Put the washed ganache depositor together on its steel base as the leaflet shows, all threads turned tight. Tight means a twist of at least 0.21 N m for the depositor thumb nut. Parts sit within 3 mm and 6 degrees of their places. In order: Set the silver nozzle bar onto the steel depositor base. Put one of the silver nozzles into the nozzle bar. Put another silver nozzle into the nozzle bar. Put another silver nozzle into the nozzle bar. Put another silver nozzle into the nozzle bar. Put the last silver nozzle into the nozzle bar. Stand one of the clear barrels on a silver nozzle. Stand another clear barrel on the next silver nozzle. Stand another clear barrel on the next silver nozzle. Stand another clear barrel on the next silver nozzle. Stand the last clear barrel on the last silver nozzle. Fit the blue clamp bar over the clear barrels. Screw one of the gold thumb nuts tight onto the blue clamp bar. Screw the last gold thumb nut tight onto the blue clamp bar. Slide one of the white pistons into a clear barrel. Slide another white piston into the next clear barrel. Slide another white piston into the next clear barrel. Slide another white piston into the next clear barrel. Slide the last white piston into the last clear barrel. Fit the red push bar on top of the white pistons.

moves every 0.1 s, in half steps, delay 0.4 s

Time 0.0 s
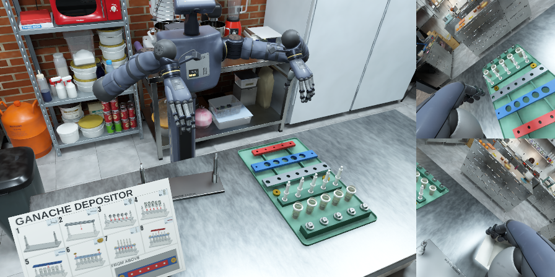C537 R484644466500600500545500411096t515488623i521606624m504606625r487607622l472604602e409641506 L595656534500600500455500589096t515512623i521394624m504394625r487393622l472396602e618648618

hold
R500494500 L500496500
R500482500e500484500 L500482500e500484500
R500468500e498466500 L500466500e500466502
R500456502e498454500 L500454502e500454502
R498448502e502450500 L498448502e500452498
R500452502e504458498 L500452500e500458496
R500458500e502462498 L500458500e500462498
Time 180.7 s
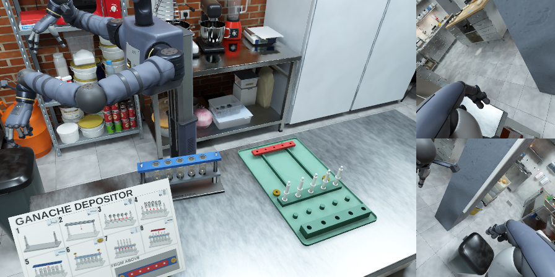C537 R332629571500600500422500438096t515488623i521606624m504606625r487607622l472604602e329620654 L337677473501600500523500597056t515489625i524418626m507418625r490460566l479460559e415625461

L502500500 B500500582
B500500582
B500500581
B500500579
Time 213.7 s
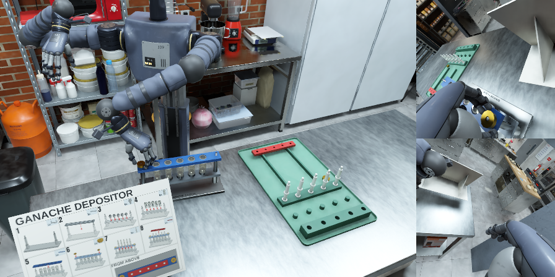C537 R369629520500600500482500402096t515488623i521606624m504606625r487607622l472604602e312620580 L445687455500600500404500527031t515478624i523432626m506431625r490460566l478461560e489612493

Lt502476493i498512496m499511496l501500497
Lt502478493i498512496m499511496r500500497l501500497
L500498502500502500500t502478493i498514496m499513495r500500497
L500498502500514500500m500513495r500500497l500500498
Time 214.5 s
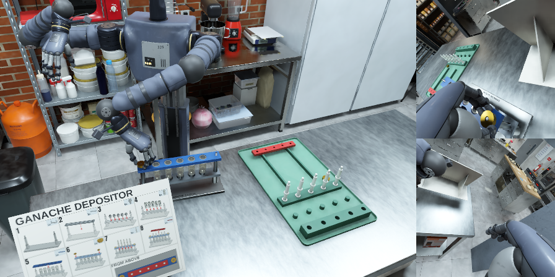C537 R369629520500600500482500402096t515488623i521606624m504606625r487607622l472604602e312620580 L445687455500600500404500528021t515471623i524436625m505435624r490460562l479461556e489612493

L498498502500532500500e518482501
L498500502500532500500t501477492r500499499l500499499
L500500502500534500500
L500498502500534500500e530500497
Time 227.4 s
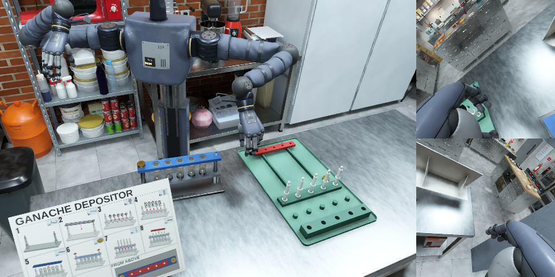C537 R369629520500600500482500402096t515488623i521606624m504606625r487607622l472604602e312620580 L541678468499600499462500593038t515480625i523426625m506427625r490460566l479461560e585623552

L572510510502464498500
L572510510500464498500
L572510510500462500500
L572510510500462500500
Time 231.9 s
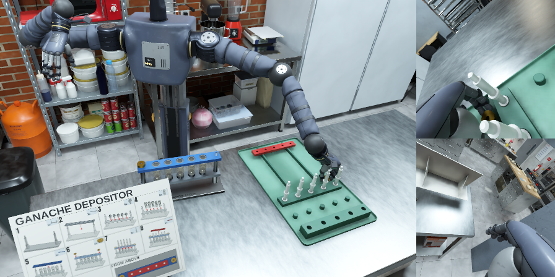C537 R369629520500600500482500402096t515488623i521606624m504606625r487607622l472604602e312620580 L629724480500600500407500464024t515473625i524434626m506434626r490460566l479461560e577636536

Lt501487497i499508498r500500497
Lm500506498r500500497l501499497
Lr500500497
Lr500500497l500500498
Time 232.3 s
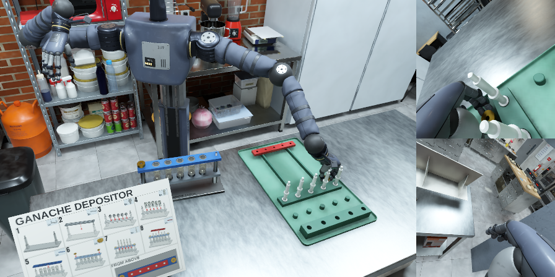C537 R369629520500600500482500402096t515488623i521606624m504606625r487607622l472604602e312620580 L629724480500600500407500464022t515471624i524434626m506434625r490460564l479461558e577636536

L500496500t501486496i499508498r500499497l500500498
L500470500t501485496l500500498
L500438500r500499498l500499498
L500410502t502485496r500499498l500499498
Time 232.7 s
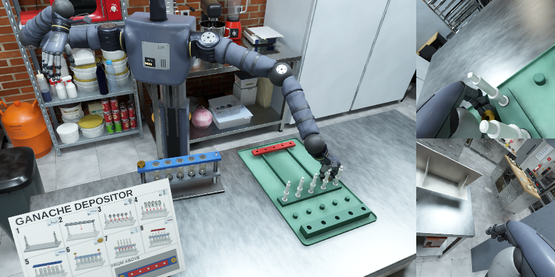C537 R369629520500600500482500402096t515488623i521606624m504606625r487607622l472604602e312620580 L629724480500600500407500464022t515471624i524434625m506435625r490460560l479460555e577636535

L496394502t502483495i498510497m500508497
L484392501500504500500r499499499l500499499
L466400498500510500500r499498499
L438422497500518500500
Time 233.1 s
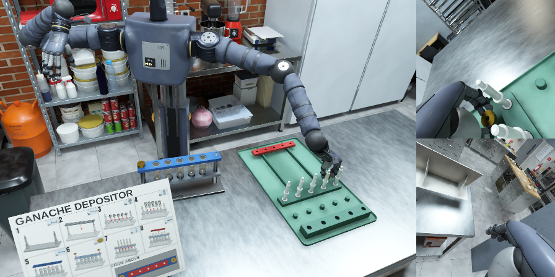C537 R369629519500600500482500402096t515488623i521606624m504606625r487607622l472604602e313620580 L629717479500600500407500464022t514471624i524434626m506435626r490459557l479460553e579633538

L412446496502526500500
L396466493502530500500
L390478493500532502500
L388486493500532502500
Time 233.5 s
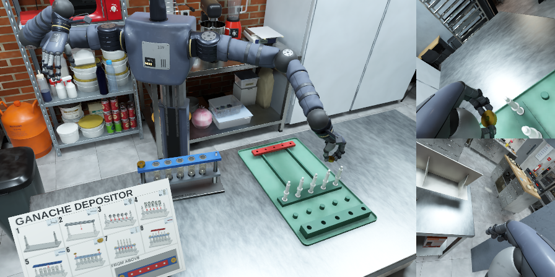C537 R369629520500600500482500402096t515488623i521606624m504606625r487607622l472604602e312620580 L625695479501600499406500467021t514471624i524435625m506435625r490458556l478458551e583625548

L388486495502532502500
L386486492502532502500
L388486493500532502500
L388486495500532502500
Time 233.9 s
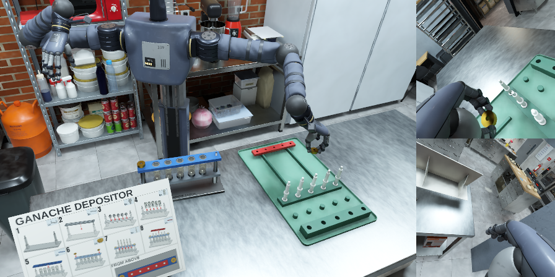C537 R369629520500600500482500402096t515488623i521606624m504606625r487607622l472604602e312620580 L604685478501600499401501488021t514471624i524435625m506435625r490457555l478458551e585623555

L388486495502532502500
L388484495502532500500
L388484495500532500500e488502455
L390484493500532502500t503483495e484498449
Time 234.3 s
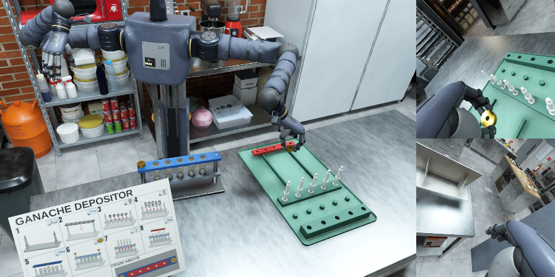C537 R369629520500600500482500402096t515488623i521606624m504606625r487607622l472604602e312620580 L580682477501600499401501512021t514471624i524435625m506435625r490457555l478458551e585623554

L390484493500532502500
L390486495502532500500
L390488495502532500500
L390490493500532502500
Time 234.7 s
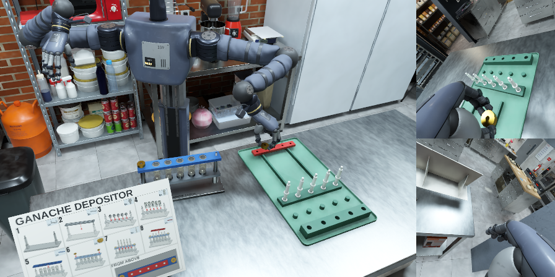C537 R369629520500600500482500402096t515488623i521606624m504606625r487607622l472604602e312620580 L555679476501600499407501536021t514471624i524435625m506435625r490457555l478458551e583624547

L398498495500530502500e461502438
L424512496500522500500
L454524498500514500500
L480520501
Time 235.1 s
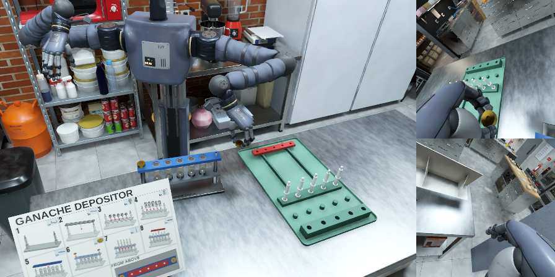C537 R369629520500600500482500402096t515488623i521606624m504606625r487607622l472604602e312620580 L531675474501600500418501558021t515471624i524435625m506435625r490457555l478458551e577625533

hold
L502500500500500502500
hold
hold
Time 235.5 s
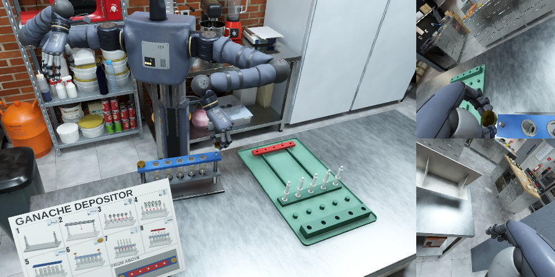C537 R368629520500600500482500402096t515488623i521606624m504606625r487607622l472604602e312620580 L513678473501600500430501571021t515471624i524435625m506435625r490457555l478458551e570627523

L500510502500500502500
L500520504
L500520504500500502500
L500512500
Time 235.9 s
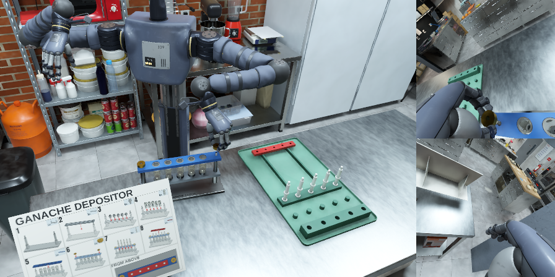C537 R369629520500600500482500402096t515488623i521606624m504606625r487607622l472604602e312620580 L513679473500600500430500571021t515471624i524435625m506435625r490457555l478458551e570627522

L500510500
L500512500
L500512500
L500514500
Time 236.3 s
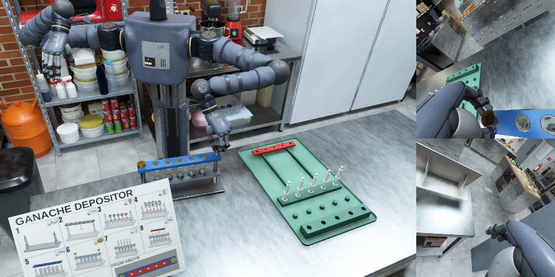C537 R369629520500600500482500402096t515488623i521606624m504606625r487607622l472604602e312620580 L513682474499600500430499571021t515471624i524435625m506435625r490457555l478458551e570628523

L502514500
Li498510497m500506498
hold
hold
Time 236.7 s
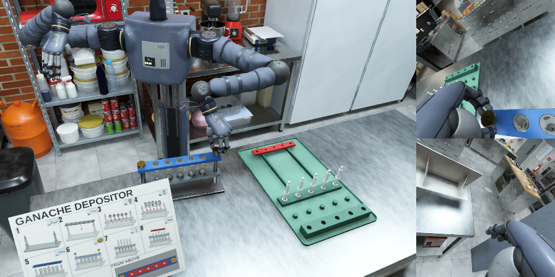C537 R369629520500600500482500402096t515488623i521606624m504606625r487607622l472604602e312620580 L512683473498600499430499571021t515471624i524435625m506435625r490457555l478458551e570629523

L500498500
L500482500
L500474500
L500472500
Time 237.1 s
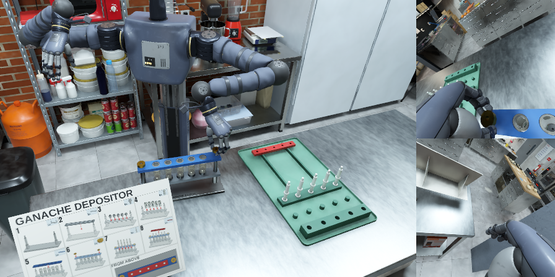C537 R369629520500600500482500402096t515488623i521606624m504606625r487607622l472604602e312620580 L513684473498600499430500571021t515472624i524435625m506436625r490457555l478458551e570629523

L500482502
L500492502
hold
hold
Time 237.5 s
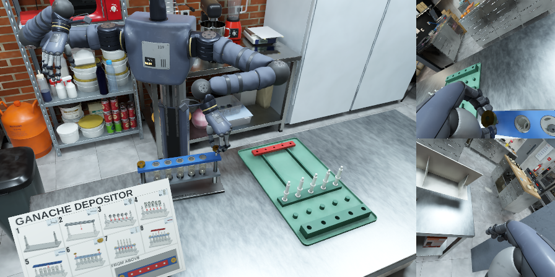C537 R369629519500600500482500402096t515488623i521606624m504606625r487607622l472604602e312620580 L513681473498600500430499571021t515471624i524435625m506435625r490457555l478458551e570628523

hold
hold
L500512500
L502524500502500498500
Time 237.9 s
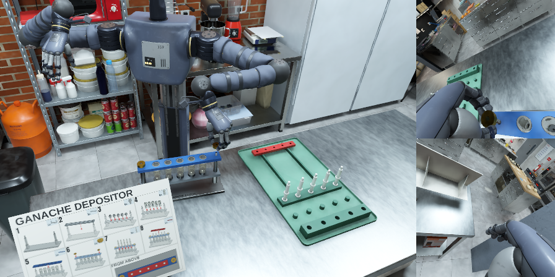C537 R369629520500600500482500402096t515488623i521606624m504606625r487607622l472604602e312620580 L513678474498600500430499571021t515471624i524435625m506435625r490457555l478458551e570627523

L502522500
L500516500
L500512500
L500510500
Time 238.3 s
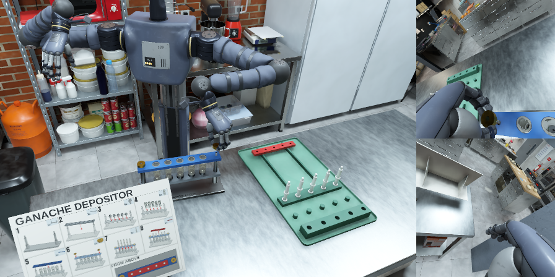C537 R369629520500600500482500402096t515488623i521606624m504606625r487607622l472604602e312620580 L513679473498600500430499571021t515471624i524435625m506435625r490457555l478458551e570628523

L500512502
L500512502
L500508500
hold
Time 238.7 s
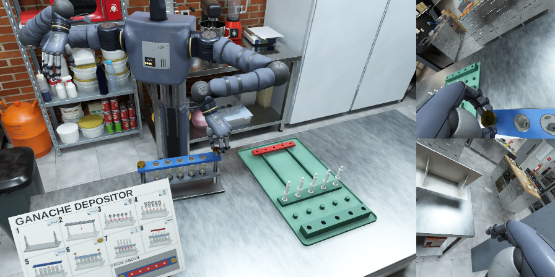C537 R369629520500600500482500402096t515488623i521606624m504606625r487607622l472604602e312620580 L513683473499600501430499571021t515471624i524435625m506435625r490457555l478458551e570629523

hold
hold
L500500502500516500500e511492513
L502500502500532500500
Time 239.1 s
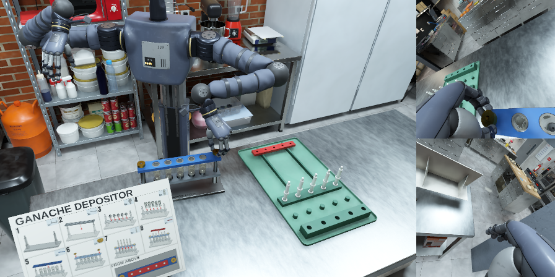C537 R369629519500600500482500402096t515488623i521606624m504606625r487607622l472604602e312620580 L513686473499600501430499571021t516471624i524435625m506435625r490457555l478458551e570630523

L502500502500536500500t500484495i498512496m500506498
L502502500500534500500t500488497i499509498m500504499
L502502498500520500500t500496499i500503499m500501499
L504500494498506500500t500501500i500499500m500499500
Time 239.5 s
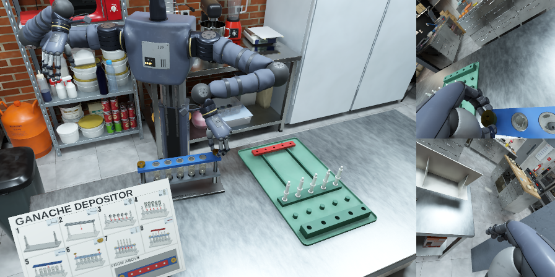C537 R369629520500600500482500402096t515488623i521606624m504606625r487607622l472604602e312620580 L513686473499600501434499575021t516471624i524434625m506435625r490457555l478458551e570629524

L507502488t500502500i499498500m500498500
L511502485t500502500i499496500m500496500
L519500485t500501499i500495500m500495500
L527498483t499506499i500490500m500490500r500502504l501502503
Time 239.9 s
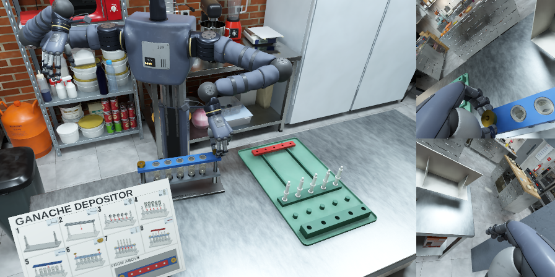C537 R369629520500600500482500402096t515488623i521606624m504606625r487607622l472604602e312620580 L513685473500600501452499588022t516472624i524434625m506435625r490457555l478458551e574628529

L529498479498496500500t497504499m500491500r500501503l500501503
L529498475r500502506l501502505
L522500469t497494499l500501503
L512500467500496500500t500489499
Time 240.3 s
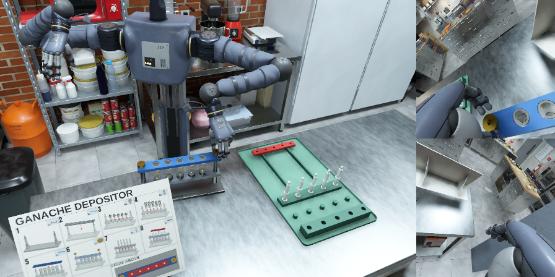C537 R368629520500600500482500402096t515488623i521606624m504606625r487607622l472604602e312620580 L515686471500600500452499588036t518482625i524431625m506431625r490457555l478458551e575628530

L500498466t504487500r500500502l500500502
L487498471498496500500t507488500r500500502
L477498483t508492500r500500502l501500502e481498473
L472500497500496500500t508498500r500500502
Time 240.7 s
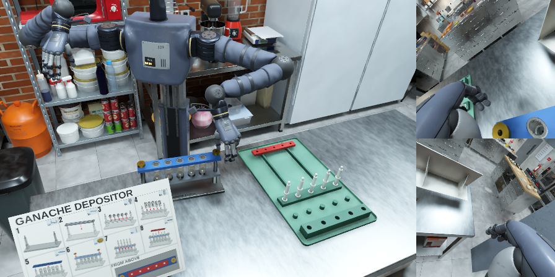C537 R369629520500600500482500402096t515488623i521606624m504606625r487607622l472604602e312620580 L520686467500600500451500587056t511494624i524422625m506422625r490459562l478461556e576628532

L474500509t505502501r500500502l501500501
L477500519500498500500t501505501l500500501
L483500527500498500500t499508502
L492500532500496500500t497509501
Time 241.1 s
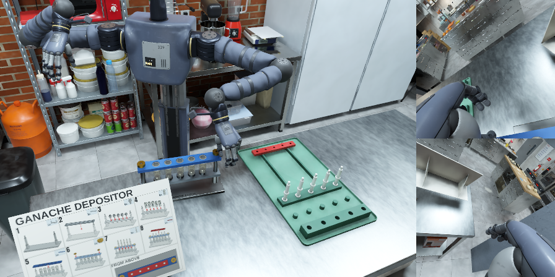C537 R369629519500600500482500402096t515488623i521606624m504606625r487607622l472604602e312620580 L519686462500600500449500586041t513478623i524422625m506422625r490460564l478461558e574628528

L502502532t495510501
L513502529500498498500t493510501
L523500517500498498500t492506500
L530500503500498500500t493502500
